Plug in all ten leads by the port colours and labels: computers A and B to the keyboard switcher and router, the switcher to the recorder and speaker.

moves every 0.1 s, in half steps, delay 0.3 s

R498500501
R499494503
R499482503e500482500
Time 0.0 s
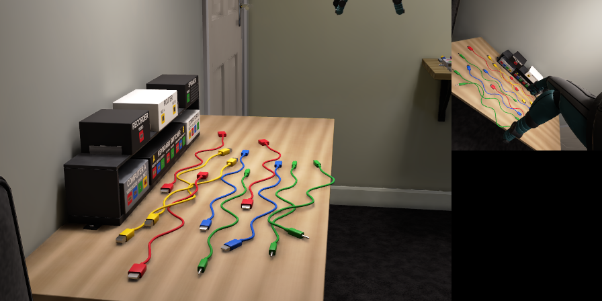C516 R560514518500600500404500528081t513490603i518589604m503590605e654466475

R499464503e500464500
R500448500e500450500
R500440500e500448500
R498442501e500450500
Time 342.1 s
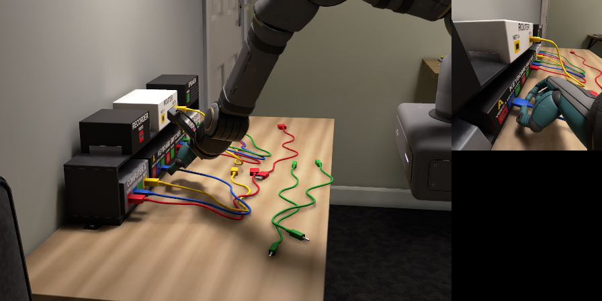C516 R472593543432572514524504597004t514528590i515552591m506538553e536497481

R494498501
R491498500
hold
R489498500
R489500500
hold
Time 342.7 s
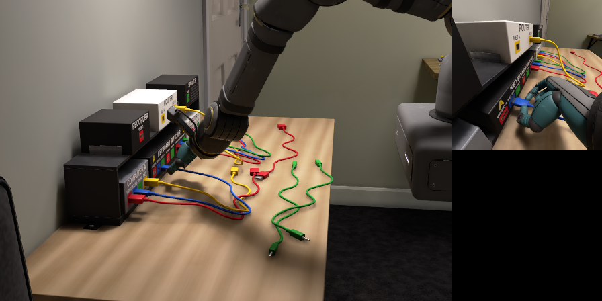C516 R471593543432572514524504597004t514528590i515552591m506538553e536497481

hold
hold
R489500500
R489502500
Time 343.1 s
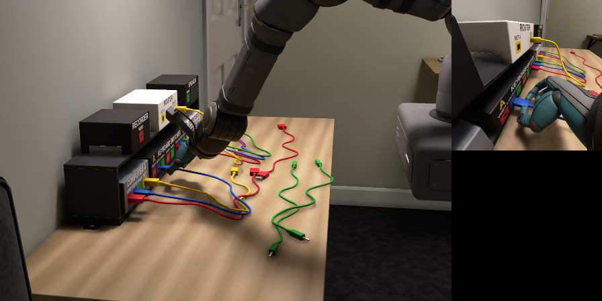C516 R471593543432572514524504597004t513528590i515552591m506538553e536498482

R488502499
R488500497
R489498500
R490496502
R489498505
R489500505
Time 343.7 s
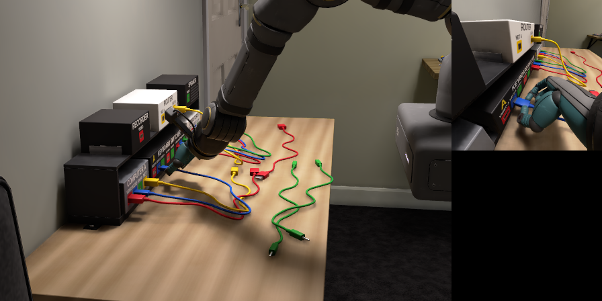C516 R471593543432572514524504597004t513528590i515552591m506538553e535498482

R488502503t506518489
R487502501
R487500499
hold
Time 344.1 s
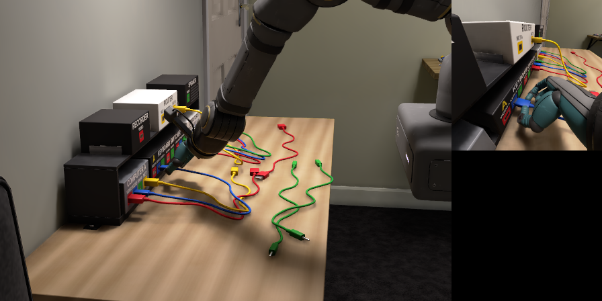C516 R470593543432572514524504597004t512528590i515552591m506538553e535498482

hold
hold
hold
hold
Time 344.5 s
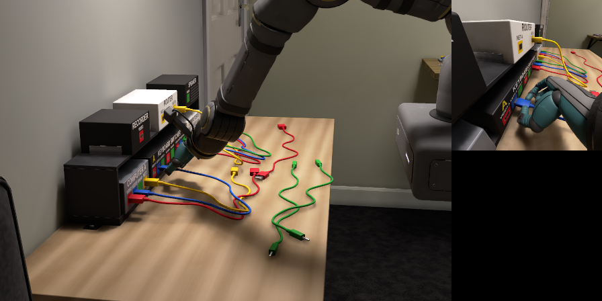C516 R470593543432572514524504597004t513528590i515552591m506538553e535498482

R486502502
R485502500
R484500498t504518490
R489498500
R490496502
R489498505
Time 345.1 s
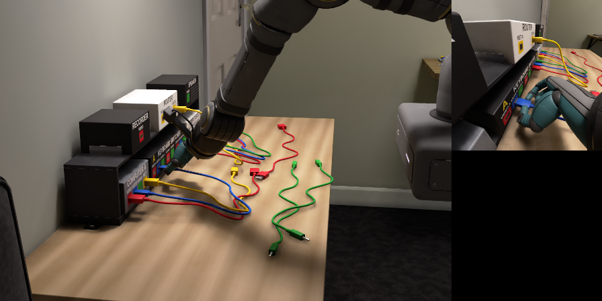C516 R470593543432572514524504597004t514528590i515552591m506538553e535498482

R489500505
R490502502
R488502499
hold
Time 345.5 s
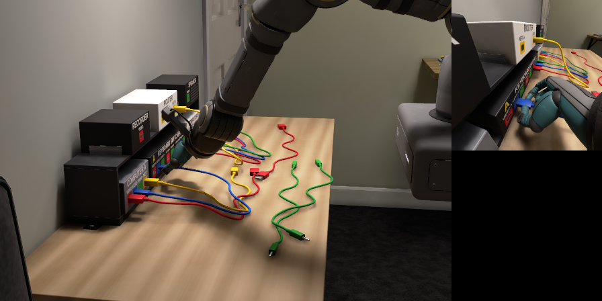C516 R469592544432572514524504597004t513529589i515552592m506538553e535498482

R488500499
hold
hold
hold
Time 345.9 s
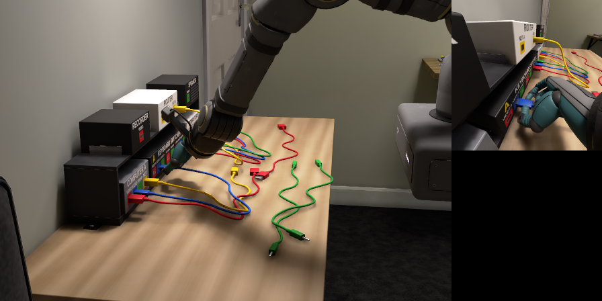C516 R469593544432572514524504597004t512529589i515553592m506538553e535498483

R487502499
R486504498
R485504496
R485502496
hold
R486498498
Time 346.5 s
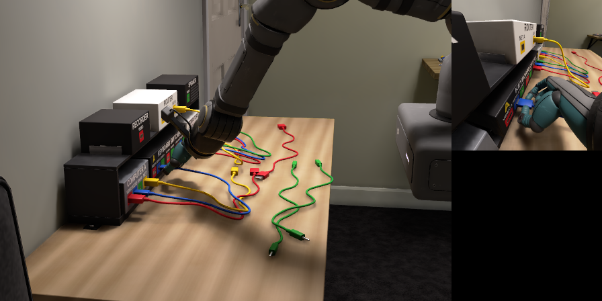C516 R469593544432572514524504597004t512529589i515553592m506538553e535499483

R485498500
R486500502
R485500500
R486500498
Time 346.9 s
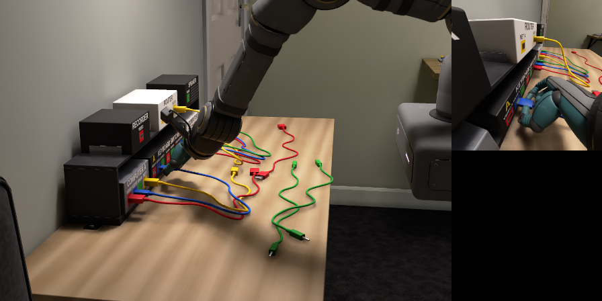C516 R469593544432572514525504597003t512529589i515553592m506538553e535499483

hold
R486498498
hold
hold
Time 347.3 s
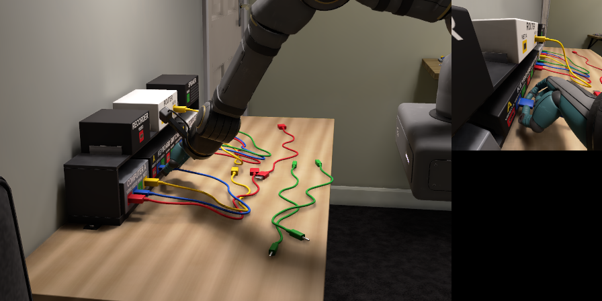C516 R468593544432572514524504597003t511530588i515553592m506538553e535499483

hold
R488500497
R488502497
R487502495
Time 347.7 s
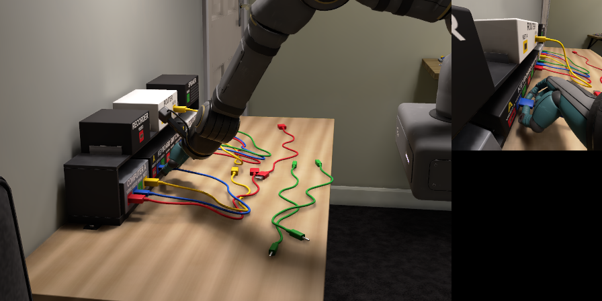C516 R468593544432572514524504597003t511530588i515553592m506538553e535499483

R486500493
R485500496
R486498498
R485498500
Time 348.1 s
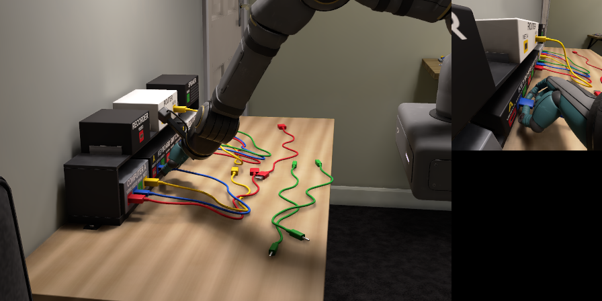C516 R468593544432572514525504597003t512530588i515553592m506538553e535499483

R485500500
hold
R484502498
R481500497
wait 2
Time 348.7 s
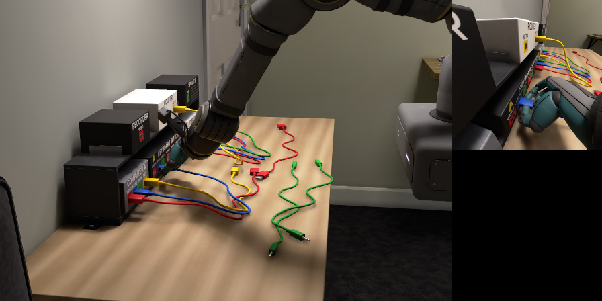C516 R468593544432572514525504597003t512530588i515553592m506538553e535499484

hold
hold
R488498499t503508497i502489495
R494498501t501500500i500499500
R496500500t500499500i500501500
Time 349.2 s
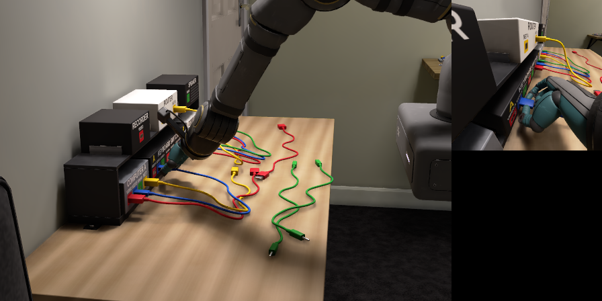C516 R468593544432572514525504597003t511530588i515553592m506538553e535499484

R496500500t500498500i500502500
Rt500498501
hold
Rt500499500
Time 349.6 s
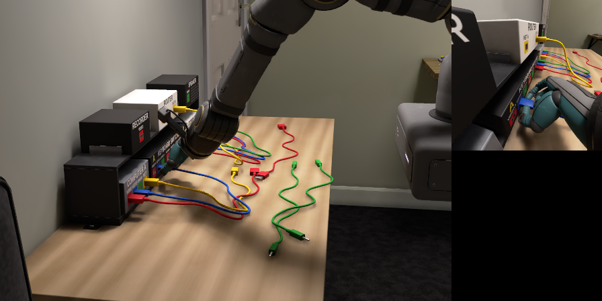C516 R467593544432572514524504597004t511529588i514554592m506538553e535499483

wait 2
R503494501
R508486499
R519472498
R529460496e515460480
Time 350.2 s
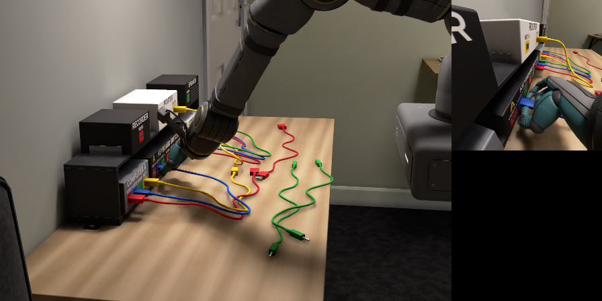C516 R467593544432572514524504597007t511527588i515556592m506538553e535499483

R534452493t501499501m500499502e519452478
R534452493t502498501m500500505e521450484
R527462497t503497502m500500505e517460490
R519474498m500500505
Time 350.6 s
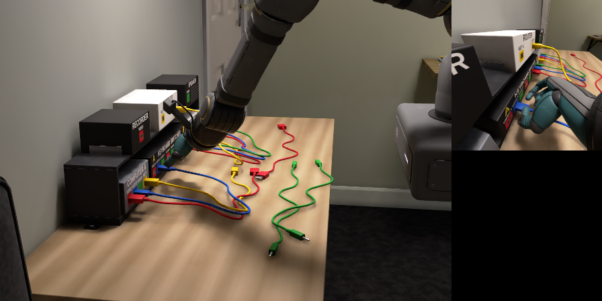C516 R470589543432572514524504597007t511527588i515556592m506538553e536494482

Rm500500504
R504494500m500499504
hold
hold
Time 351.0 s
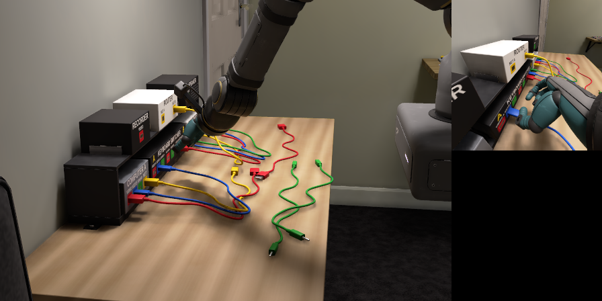C516 R475581542432572514524504597009t514525590i515556592m506537559e540487479

Ri500499499
hold
Rt500497503i499503504
Rt501488511i498514512
Rt500479514i498526513
Rt501472510i500526508
Rt499477503i500520500
Rt499486499i501509498
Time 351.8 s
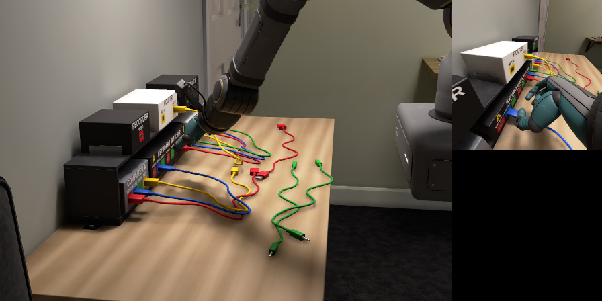C516 R476581542432572514524504597015t514521594i513560597m506536562e540486479

Rt498493498
hold
hold
hold
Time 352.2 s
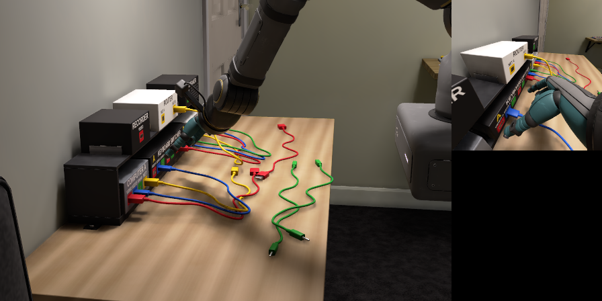C516 R476581542432572514524504597055t514494605i513587604m506536562e540486479

R503494501
R507486501t500508502i500492502
R517470499500502500500t500513502i500485502
R527456497500506500500t500516501i500483501
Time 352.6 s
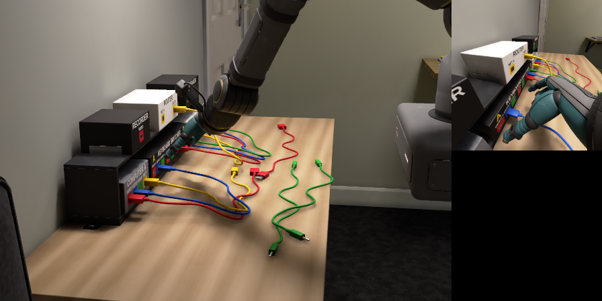C516 R476581542432572514524504597061t513489603i513589604m506536562e540486479

R539450493500518500500t500512500i500487500
R546456495500530500500t500509500i500489500
R544474495502540499500t500510500i500488500
R540492497502544499500t500512500i500495500
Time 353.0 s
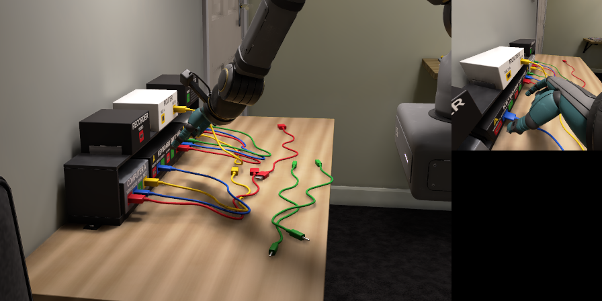C516 R478576542432572515525504597043t513501605i513575605m506536562e543482478

R534502498502546499500i500495500
R531506497500546500500t500501499i500495499
R530508498500546500500t501511497i502483496m500500498
R528508498500544500500t500501500i500499500m499500500
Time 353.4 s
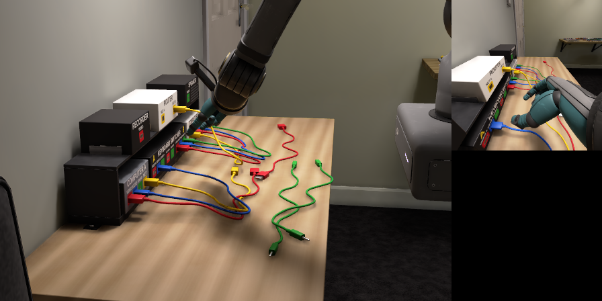C516 R487571541438571532549503587022t513515605i513562605m506536562e546476478

R528508498502544499500t500512498i500493498m500500499
R529506500502544499500t499498501i498507502m500500501
R529506500502544499500i499505501
R527506501502544499500
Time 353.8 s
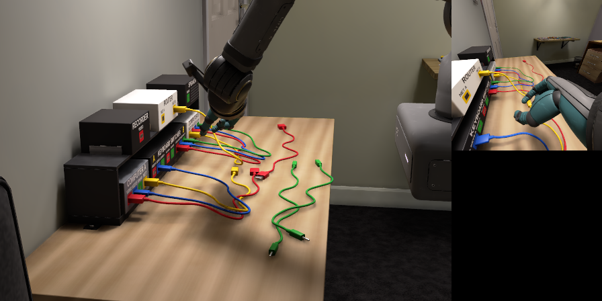C516 R493572541449571549571503570012t513521604i514554604m505536561e545478480

R526506499502546499500
R527506501502546499500
R527506501502544499500e485528511
R528506503502544499500
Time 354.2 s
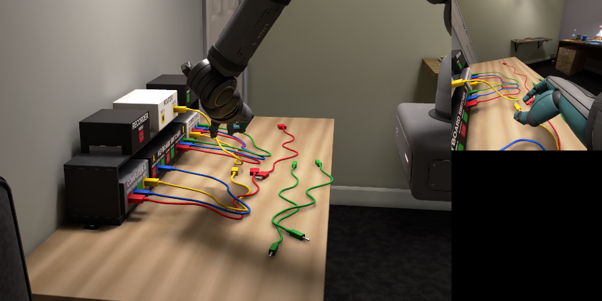C516 R498573541463571560586502551014t513521604i513558605m505536562e542482482

R527506501500544500500e485528529
R525506502500544500500e488524547
R526510504499544498500e490526560
R526516504501544497500e491532559
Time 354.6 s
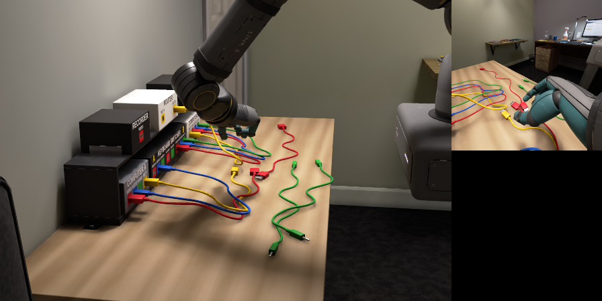C516 R504574541484570570598501521016t512520604i513559605m505536562e539487484

R521528504501538497500e492540554
R517536503502528499500e491542544
R510534502500516500500e495532528
R505524502
